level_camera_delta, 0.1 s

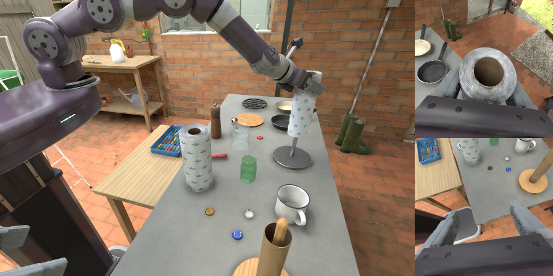R -244 256 132, 37 73 57, 87 -5 -49, 94. L 333 239 649, 81 49 31, 36 0 -93, 71. Base. Camera 547, -3 55 83, 100 5 0

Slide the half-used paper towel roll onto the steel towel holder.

R500500500500500500500 L503553500500500500498 B500500500
